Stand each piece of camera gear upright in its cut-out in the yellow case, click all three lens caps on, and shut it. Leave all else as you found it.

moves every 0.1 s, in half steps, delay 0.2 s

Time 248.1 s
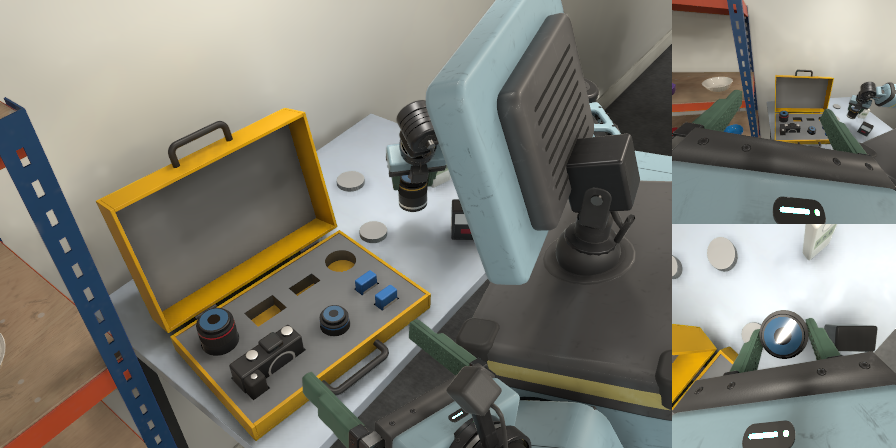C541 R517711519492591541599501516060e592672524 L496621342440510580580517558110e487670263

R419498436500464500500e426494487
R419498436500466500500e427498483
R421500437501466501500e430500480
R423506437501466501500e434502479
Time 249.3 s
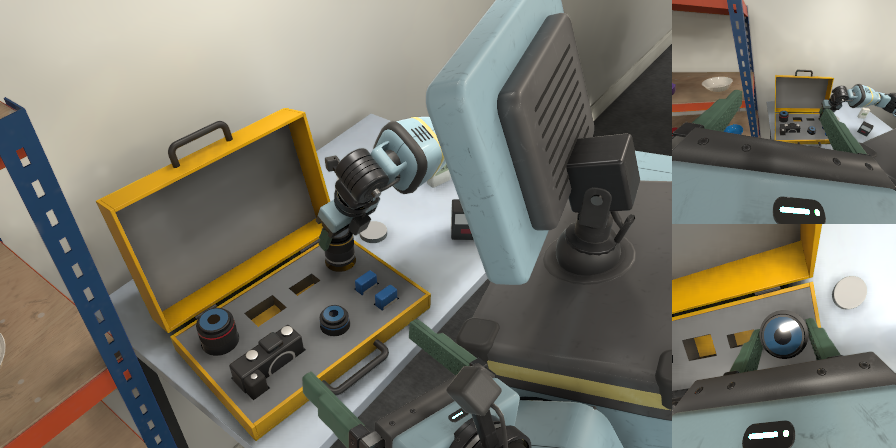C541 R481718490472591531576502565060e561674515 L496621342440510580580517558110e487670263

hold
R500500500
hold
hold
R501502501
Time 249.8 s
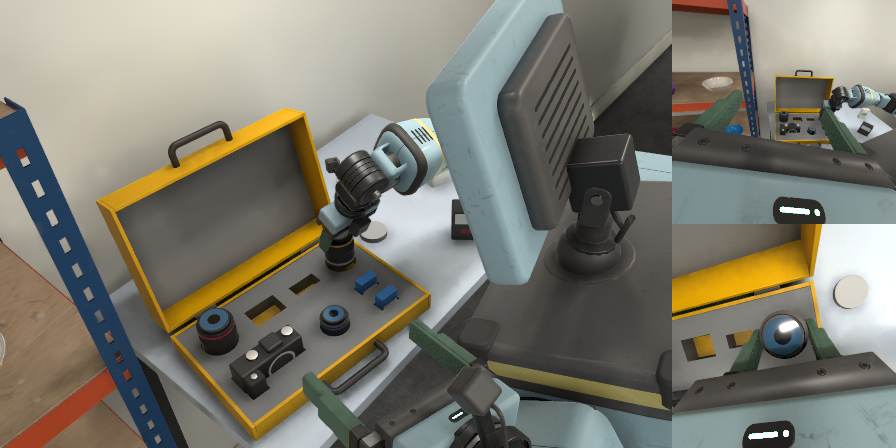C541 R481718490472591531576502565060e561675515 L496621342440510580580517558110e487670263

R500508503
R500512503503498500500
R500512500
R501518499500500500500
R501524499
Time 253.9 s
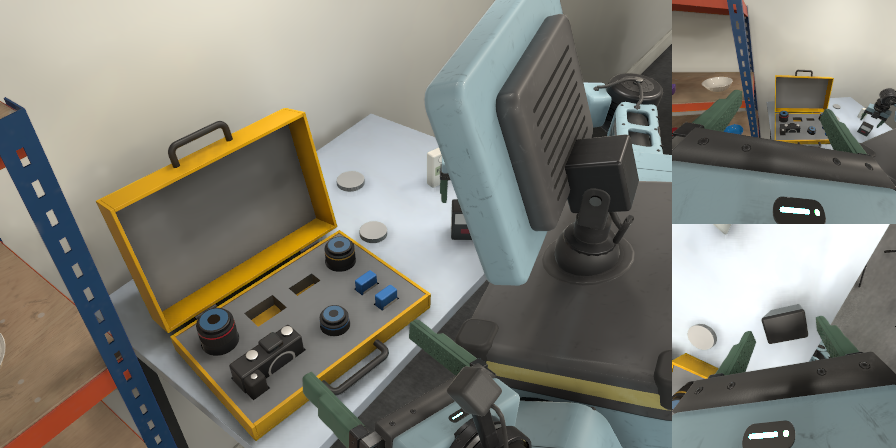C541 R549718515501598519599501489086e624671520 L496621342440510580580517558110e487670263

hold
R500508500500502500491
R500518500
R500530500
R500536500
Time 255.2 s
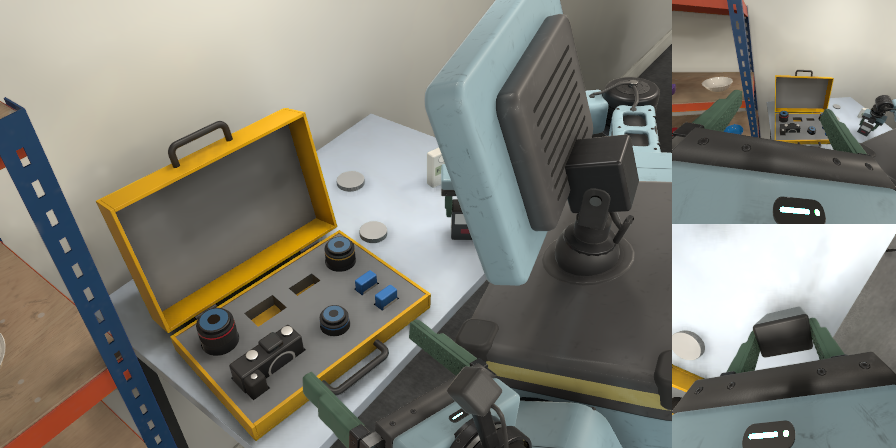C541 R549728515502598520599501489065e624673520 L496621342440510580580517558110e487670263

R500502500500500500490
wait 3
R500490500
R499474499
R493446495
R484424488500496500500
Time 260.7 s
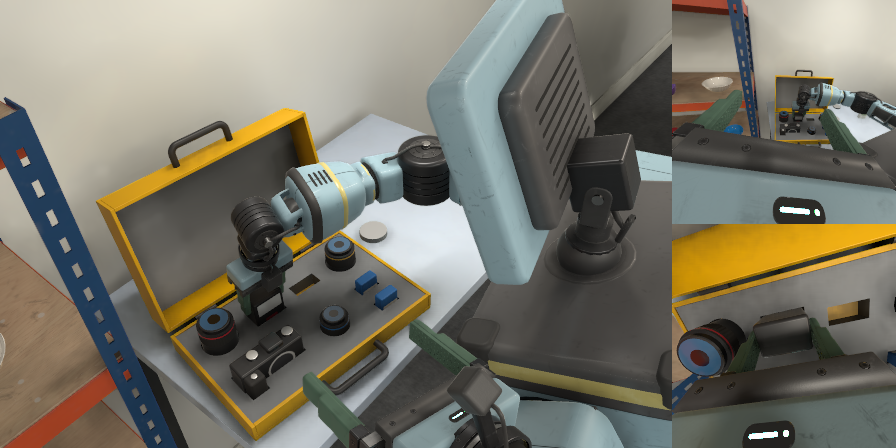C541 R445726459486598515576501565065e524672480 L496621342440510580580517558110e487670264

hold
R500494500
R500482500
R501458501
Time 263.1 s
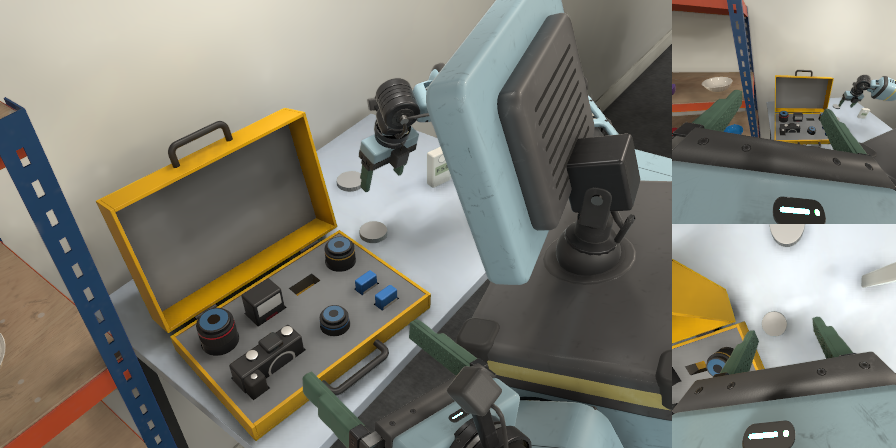C541 R509709530482596524582501557077e595667524 L496621342440510580580517558110e487670264

R572500581503504500500
R572500581
R572500581503502503500
R566502575503504503500
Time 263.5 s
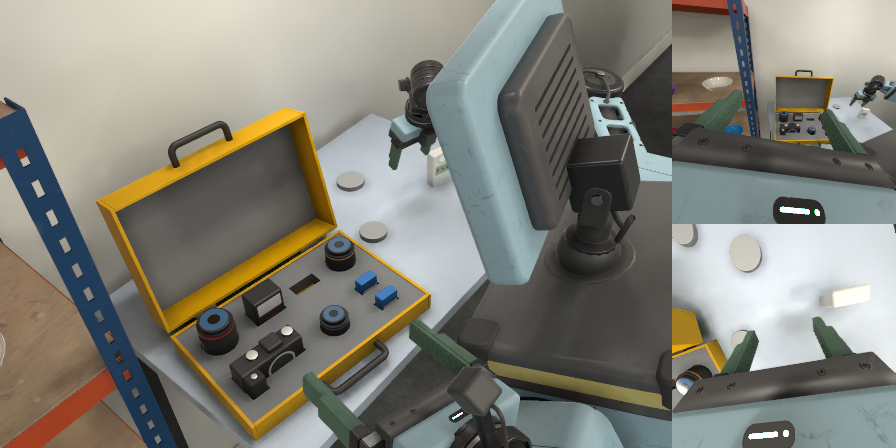C541 R525709547482595526583501555077e610669523 L496621342440510580580517558110e487670263

R560504565503504500500
R543512550503502500500
R526522531
R514524515
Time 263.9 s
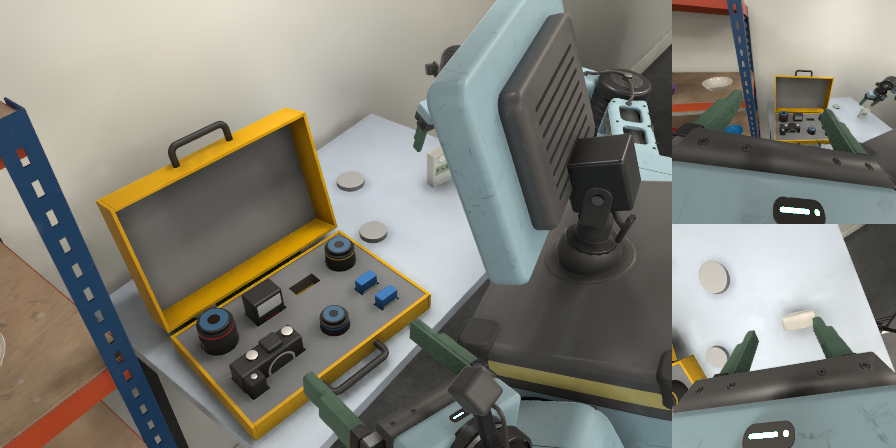C541 R537711562481594528585501553077e620669521 L496621342440510580580517558110e487670263

R505516506
R501510501
hold
hold
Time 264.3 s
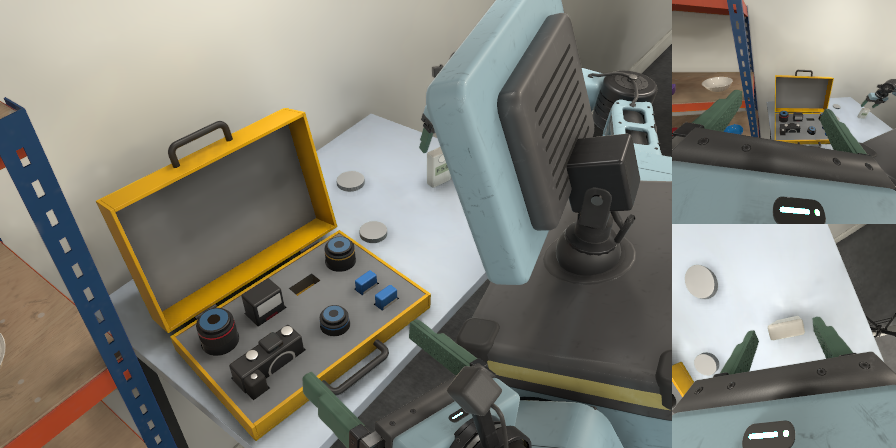C541 R539714564481594528585501553077e621670521 L496621342440510580580517558110e487670263

hold
R500510500500502500490
R500518500
R500530500
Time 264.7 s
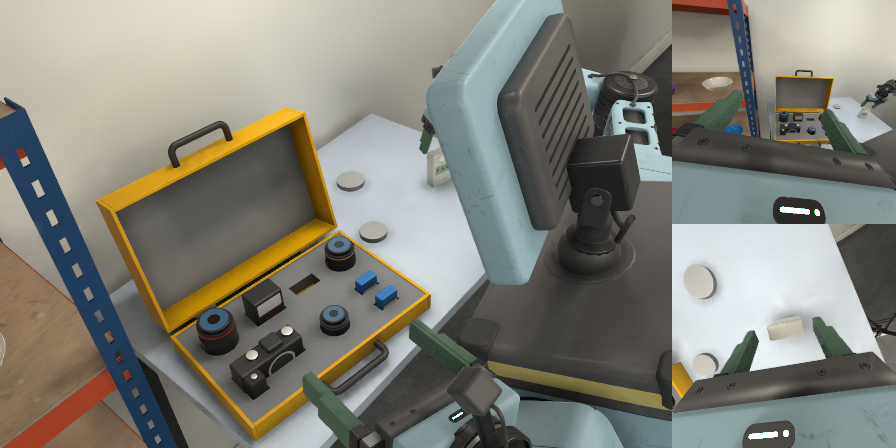C541 R539715564481594528585501553069e621670521 L496621342440510580580517558110e487670263

R500538500
R501536501
R501524501
R500516500
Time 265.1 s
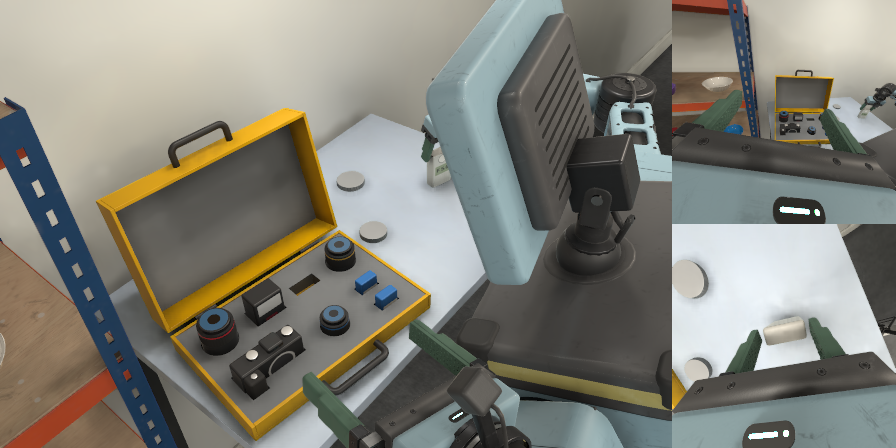C541 R539722564482594528585501552067e622671521 L496621342440510580580517558110e487670263

R500508500
R500504500
hold
hold
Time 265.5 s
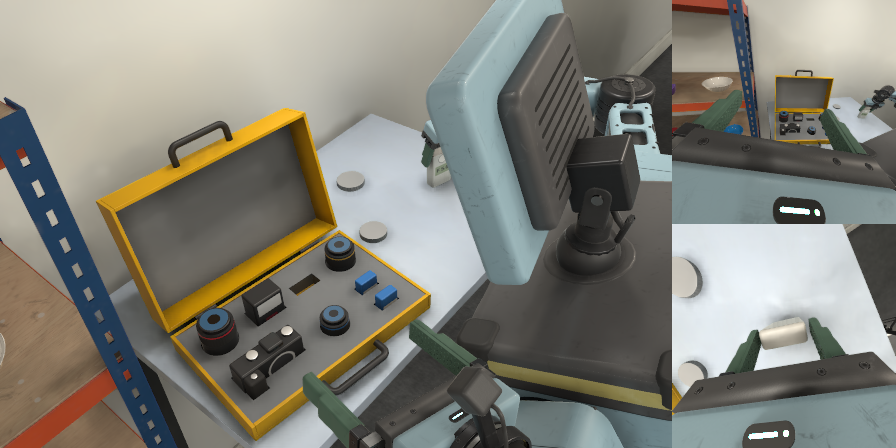C541 R539725564481594528585501552067e622672521 L496621342440510580580517558110e487670263

R500498500500500500460
R500500500500500500460
R500502500500500500460
R500502500500500500490
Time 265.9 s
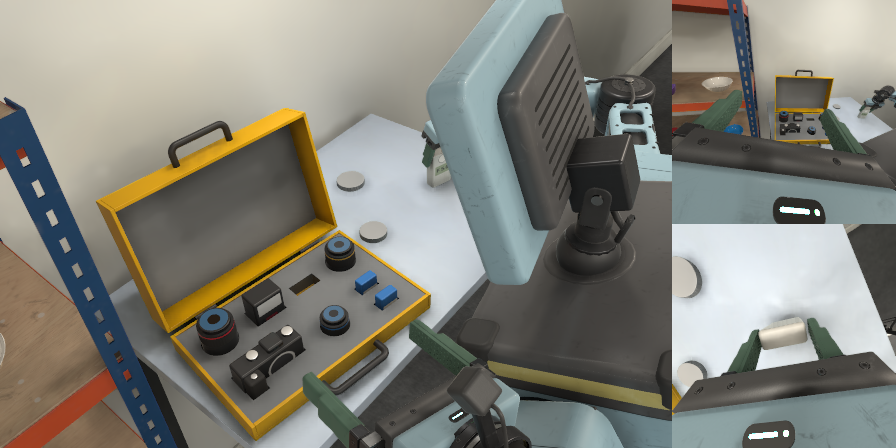C541 R539725564481594528585501552056e622672521 L496621342440510580580517558110e487670263

R500502500500500500490
R500502500500500500490
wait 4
R500490500
R500472500
R500440500e499484501
R497416497e496480501
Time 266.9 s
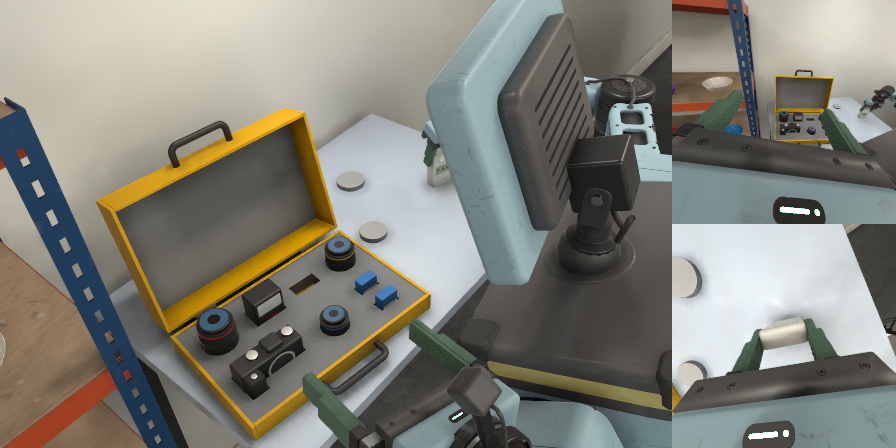C541 R539723564482594528585501552055e622672521 L496621342440510580580517558110e487670263

R488404487e483478505
R474410472e471482507
R454436450500498500500
R438466429500496500500
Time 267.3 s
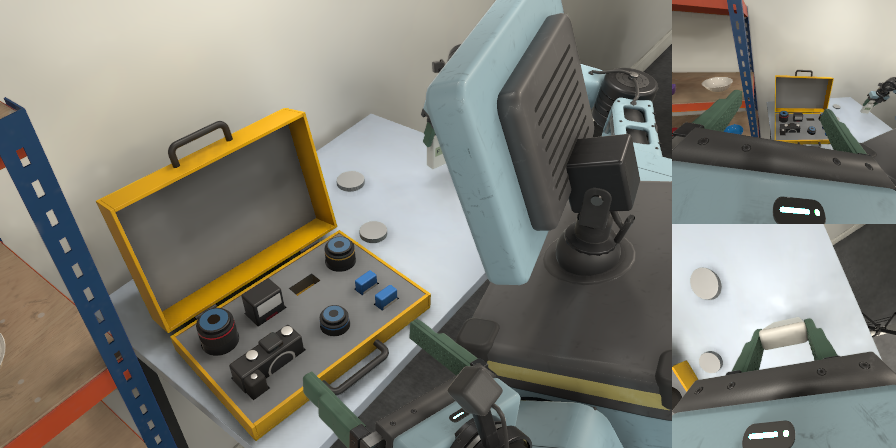C541 R538706562481594529585501552055e619667522 L496621342440510580580517558110e487670263

R430486418500494500500
R428496416
R428500416500496500500
R428500416500494500500e435488503
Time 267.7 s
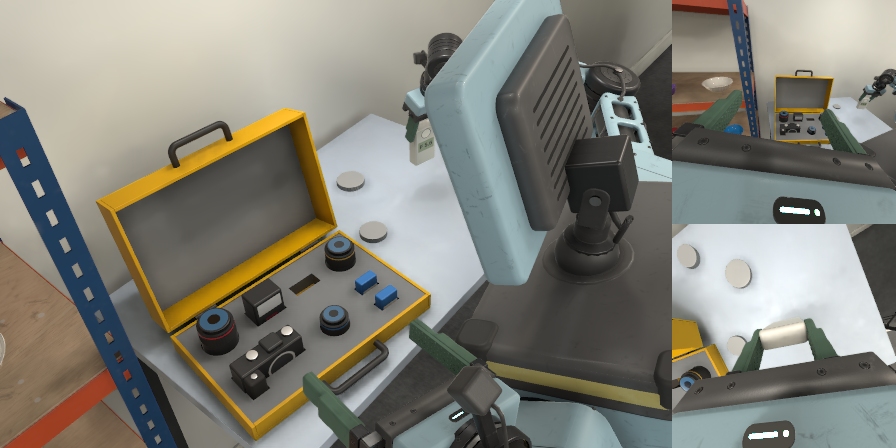C541 R524699546481594528583501555055e608666524 L496621342440510580580517558110e487670263

R428502416e429486500
R428500416500496500500e424488497
R430502415500496500500e420492492
R428498416499494501500e418490488
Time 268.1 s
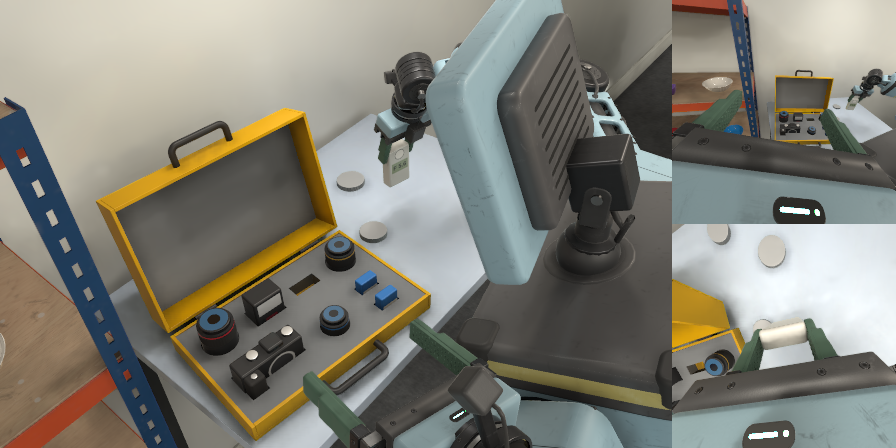C541 R509699528480594527582501557055e592663524 L496621342440510580580517558110e487670263

R428498416
R428502416500496500500
R428498416500494500500
R428500416500494500500
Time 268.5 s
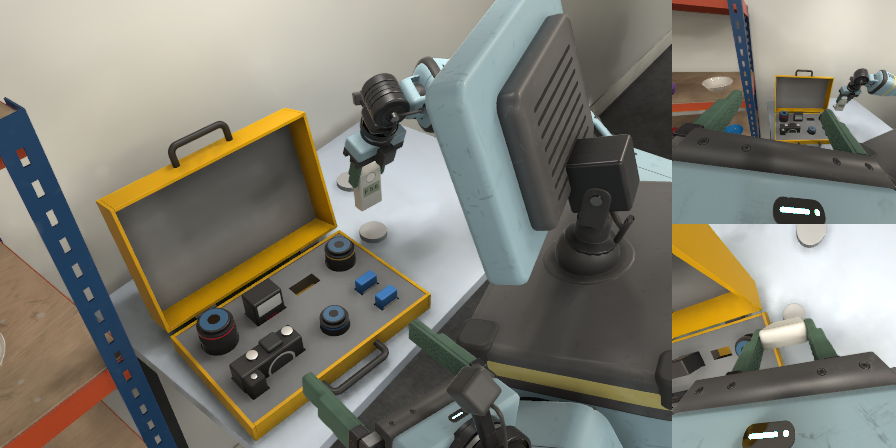C541 R493699510479594526580501560055e574661520 L496621342440510580580517558110e487670263

R428500416
R428500416500496500500e418488453
R430504418500494500500
R434514422
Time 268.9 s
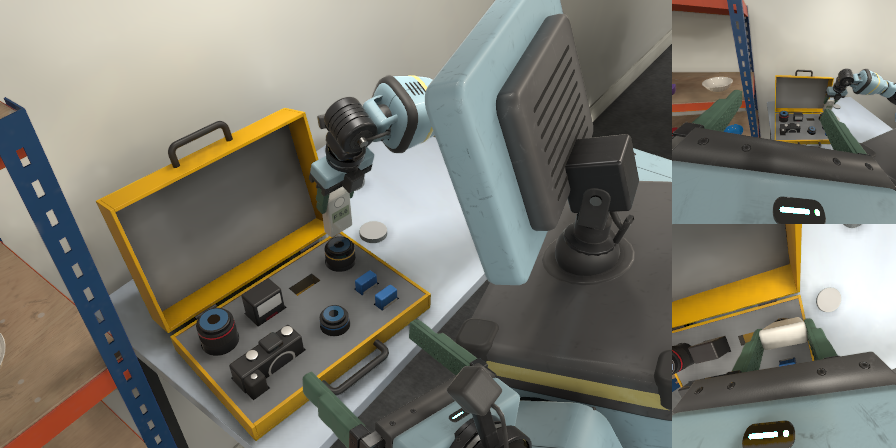C541 R478699492479594526578501563055e555660511 L496621342440510580580517558110e487670263

R449538438499498501500
R465552459500498503500
R484554480
R496544493500498500500
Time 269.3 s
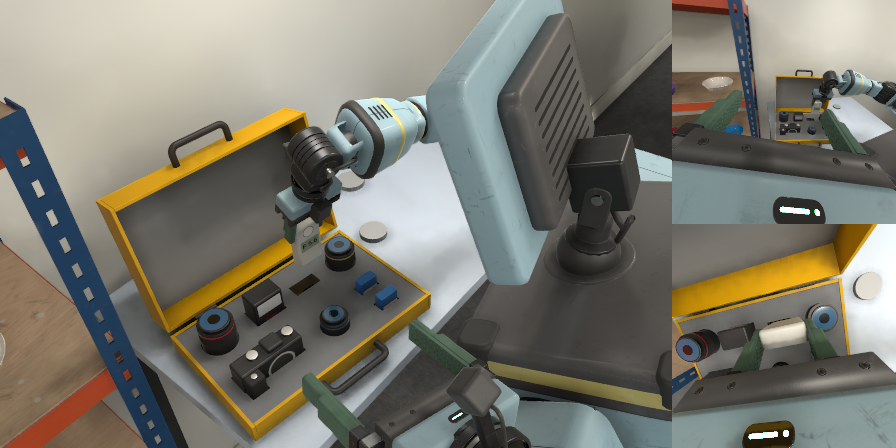C541 R465705476478594525576501565055e542662502 L496621342440510580580517558110e487670263

R499528499
R500514500
R500506500
hold
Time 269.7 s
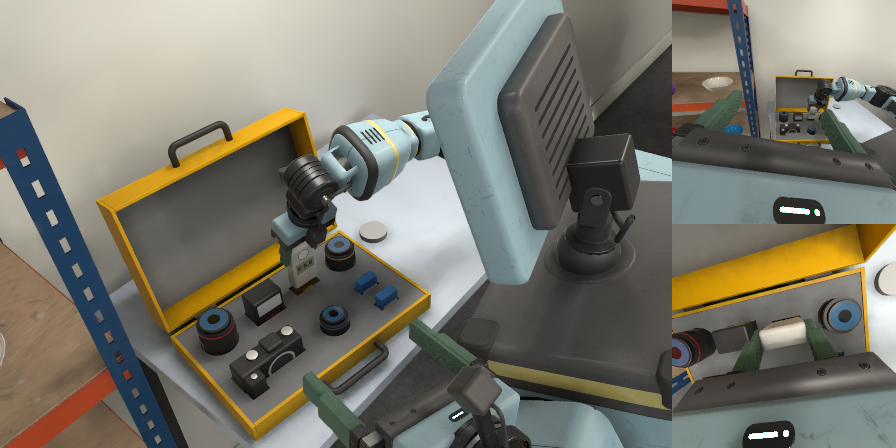C541 R463713475477594525575501566055e541666502 L496621342440510580580517558110e487670263

hold
R501500501
hold
R500500500
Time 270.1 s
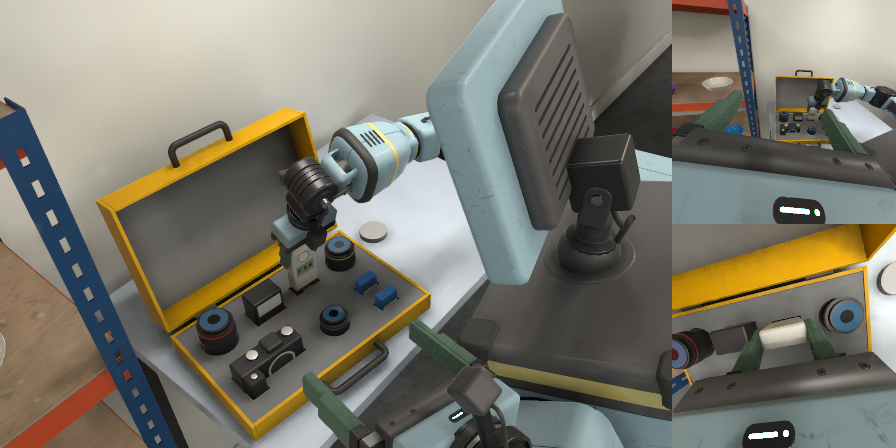C541 R463713475477594525575501566055e541666502 L496621342440510580580517558110e487670263

hold
R500504500
R501508501500502500500
R501512501
R500514500
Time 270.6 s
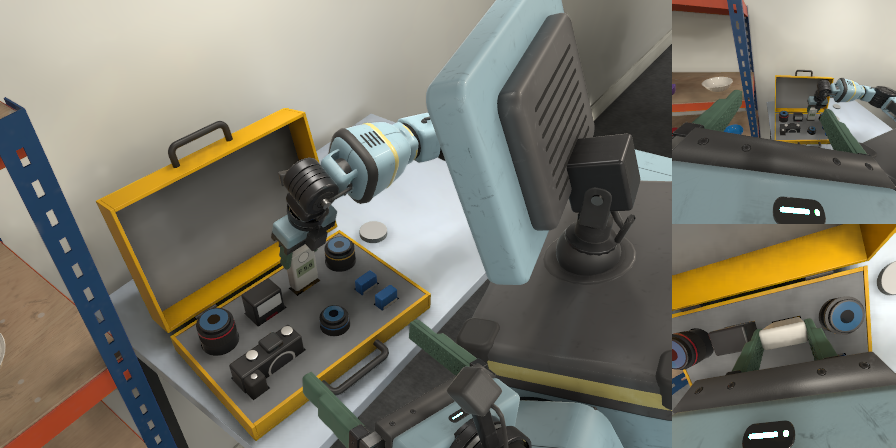C541 R463714475478594525576501565055e541667502 L496621342440510580580517558110e487670263

R500520500
R501524499
R501526499
R500524500
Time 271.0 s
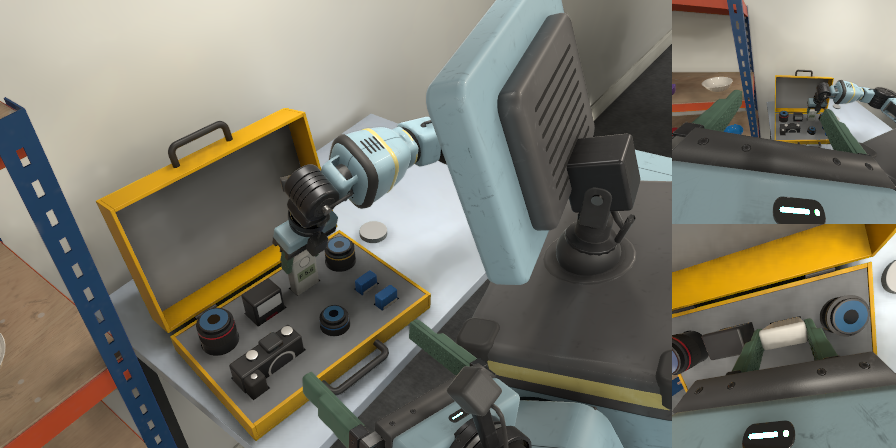C541 R464719475478594525576501565055e541669502 L496621342440510580580517558110e487670263

R500518500
R500510500
hold
hold
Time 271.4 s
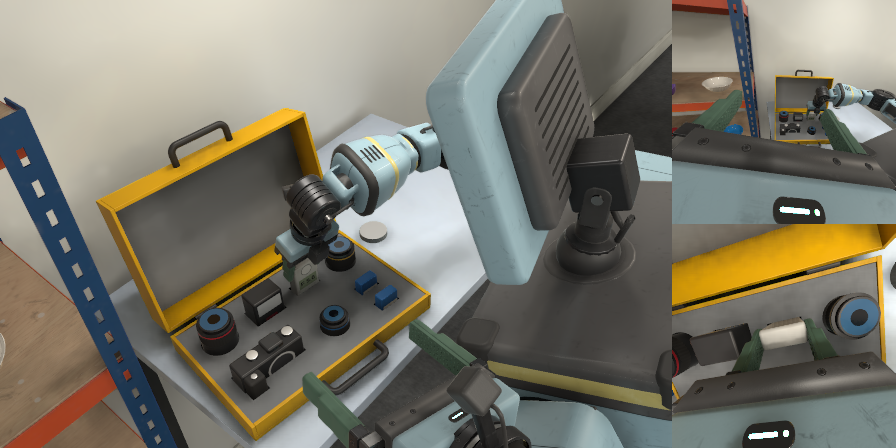C541 R463723475478594525576501565055e541671502 L496621342440510580580517558110e487670263

R500500500500500500510
R500500500500500500509
hold
hold
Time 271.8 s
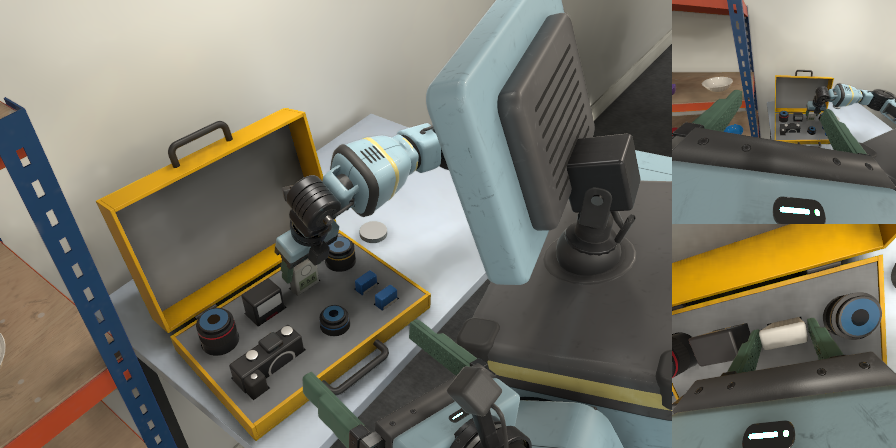C541 R463723475478594525576501565064e541671502 L496621342440510580580517558110e487670263

R500498500
R500488500
R500470500
R504444504
R514428512501498501500
R541442533504496504500
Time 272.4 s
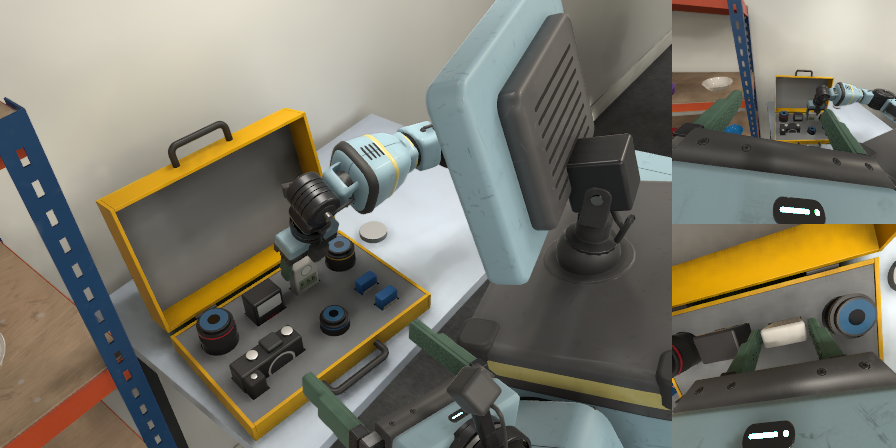C541 R464718475478594525576501565064e542668502 L496621342440510580580517558110e487670263

R568468557507494505511e573480555
R582488569507492505500e592490562
R583496570505492506500e601500559
R583500570507492507500e604508551
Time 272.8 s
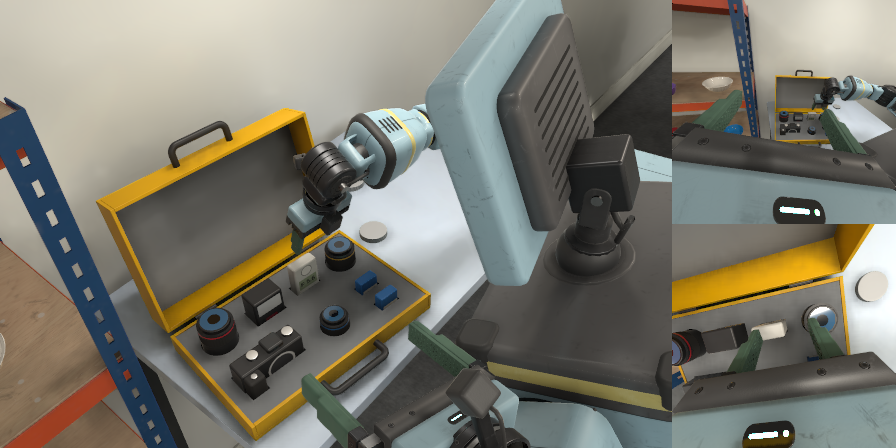C541 R474708484474593527574501568075e556663512 L496621342440510580580517558110e487670264

R585500569508492506500e610508543
R582496569507492507500e616506535
R578500573505492506500e616510526
R563502583507492507500e611512517
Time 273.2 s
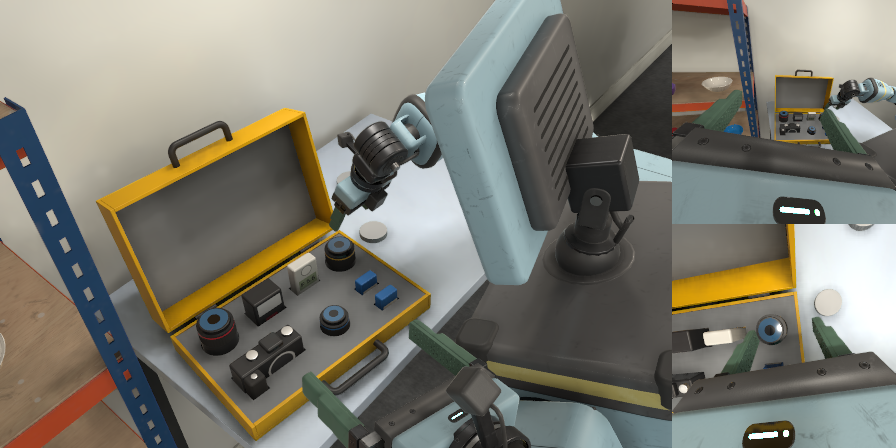C541 R492707499467589531569501572075e580665522 L496621342440510580580517558110e487670264

R541498592508490509500
R506500598508490509500
R470498601508490509500
R445500594508490509500
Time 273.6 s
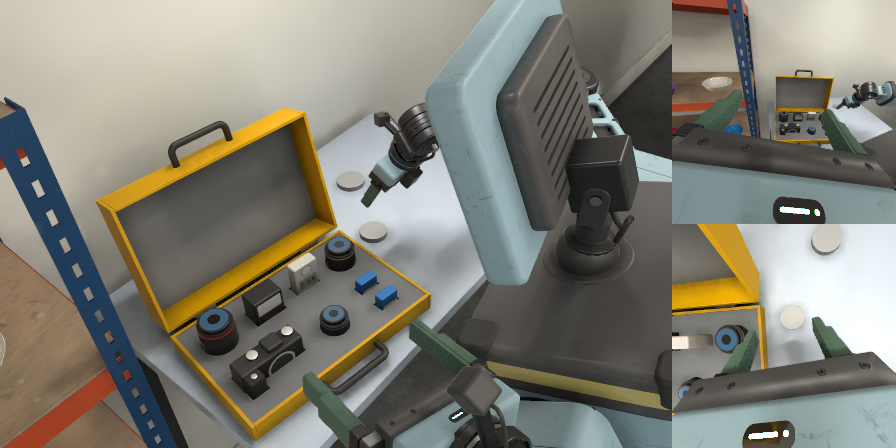C541 R504707517459585533564501577075e600667524 L496621342440510580580517558110e487670263

R431498588508492509500
R424498583505492509500e452500498
R423496582505492509500e445498496
R423496582507492510500e441502495
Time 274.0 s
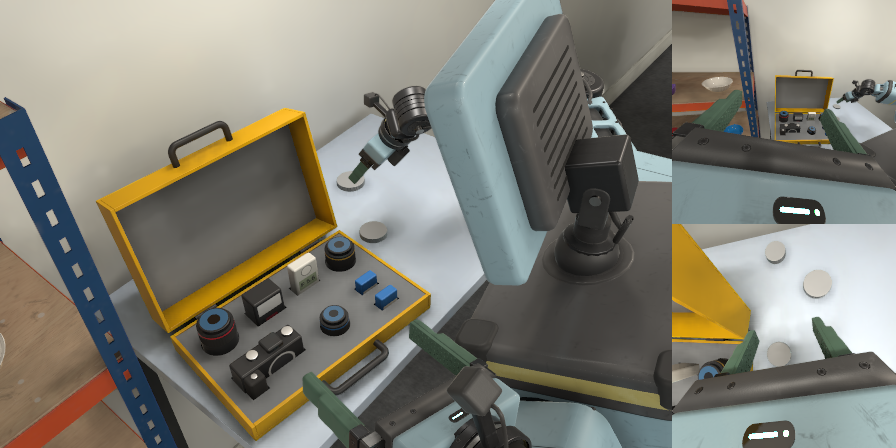C541 R492707538452581534558501581075e594669524 L496621342440510580580517558110e487670263

R423502579507492510500e435508492
R420498579507492510500e426506487
R419498574505492509500
R417500557505494509500
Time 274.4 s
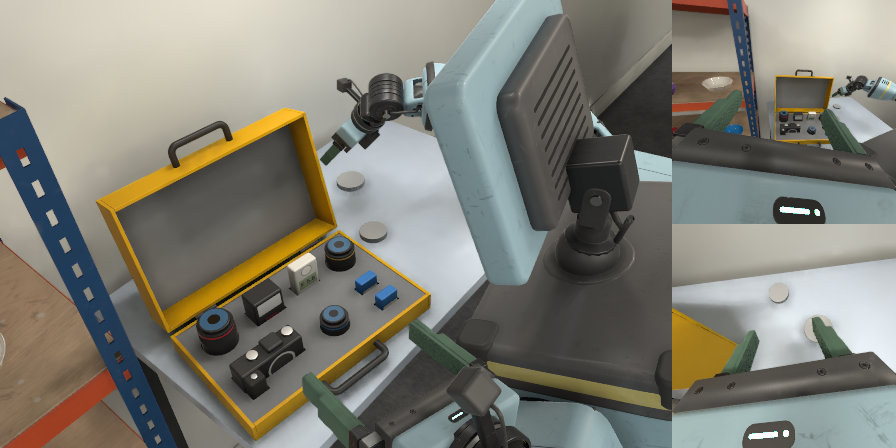C541 R476706556444576534553501585075e580669522 L496621342440510580580517558110e487670263

R413498539504494507500
R430526513503496506500
R452562487
R475584482
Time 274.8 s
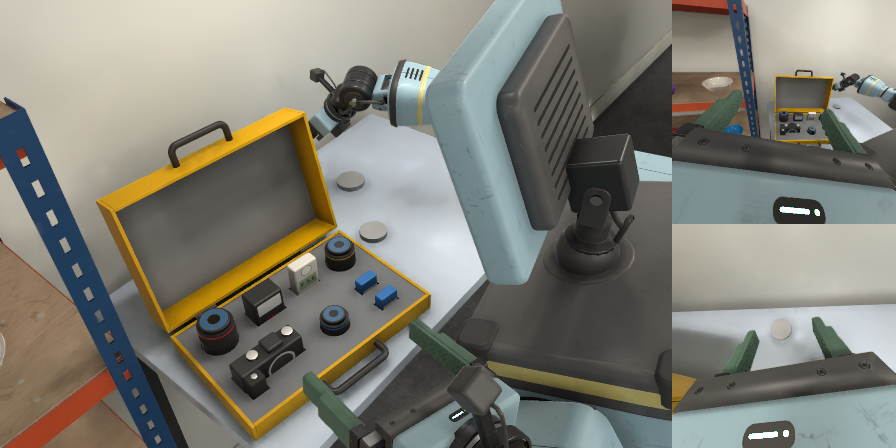C541 R459707568439572533549501587075e561672516 L496621342440510580580517558110e487670263

R489584491
R497570497
R497554497
R499532499
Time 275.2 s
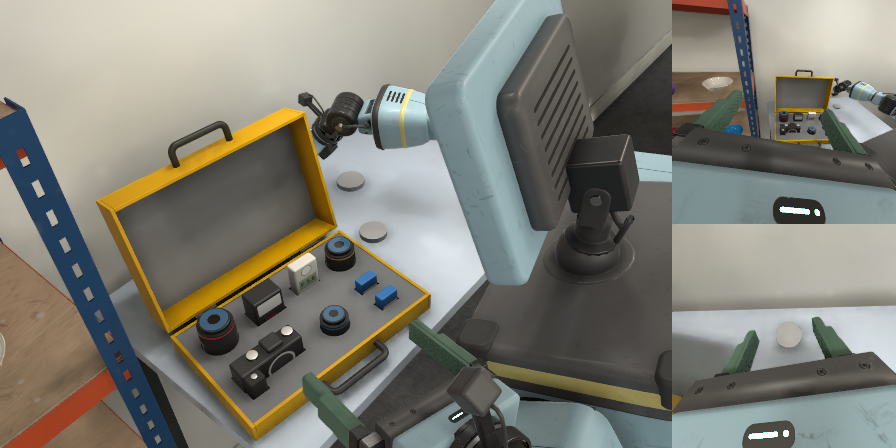C541 R455724565438571534549501587075e558680514 L496621342440510580580517558110e487670263

R501520499
R500508500
R500504500
hold
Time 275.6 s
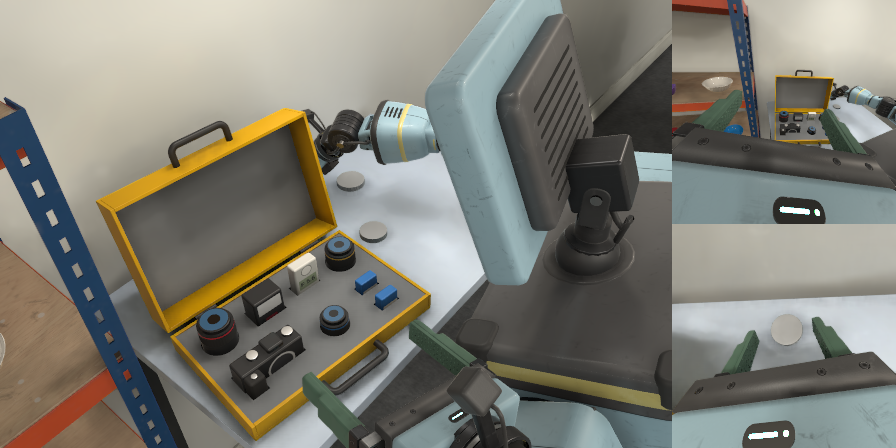C541 R454730565438571534549501587075e558682513 L496621342440510580580517558110e487670263

hold
R500508500500500500492
R500518500
R497532500
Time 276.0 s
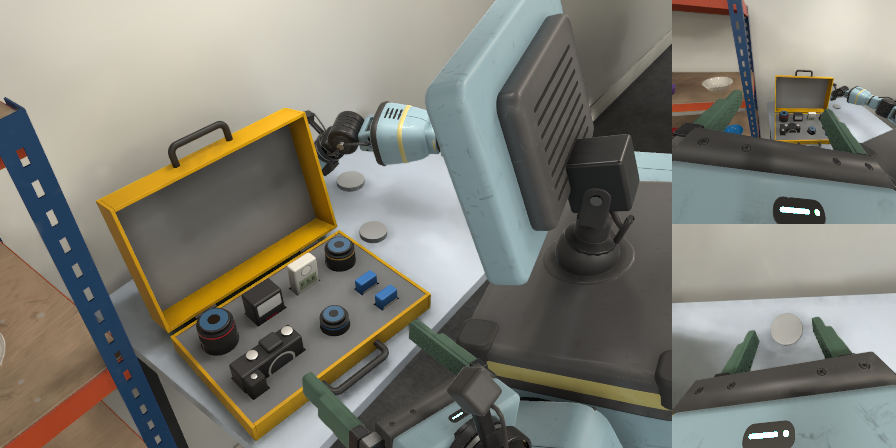C541 R454731565438571534549501587072e557683513 L496621342440510580580517558110e487670263

R494538503
R490530507
R486518508501500499500
R488508505
